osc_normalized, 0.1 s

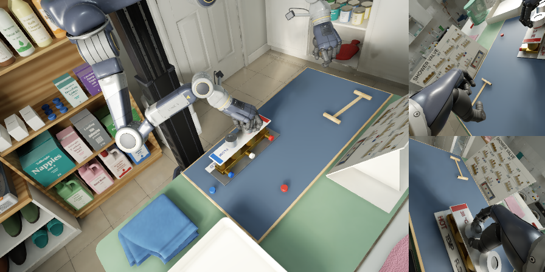R 415 38 119, 1 1 -100, 81 59 1, 35, tips 15 21 124, 24 72 125, 7 70 125, -10 43 56, -22 42 51. L 463 391 190, 0 0 -100, -82 57 0, 25, tips 16 -19 107, 16 -74 108, 6 -44 74, -10 -40 66, -21 -39 59. Base. Camera 894 -388 780, -62 33 -71, 64 74 -22

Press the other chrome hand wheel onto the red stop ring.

[-0.001, 0.000, 0.014, 0.000, 0.000, 0.000, 0.57, 0.000, 0.000, 0.000, 0.000, 0.000, 0.000, 0.000, 0.000, 0.000, 0.000, 0.000, 0.000, 0.000, 0.000, 0.000, 0.000, 0.000, 0.000, 0.000, 0.000, 0.000, 0.48, 0.000, 0.000, 0.000, 0.000, 0.000, 0.000, 0.000, 0.000, 0.000, 0.000, 0.000, 0.000, 0.000, 0.000, 0.000, 0.000, 0.000, 0.000]
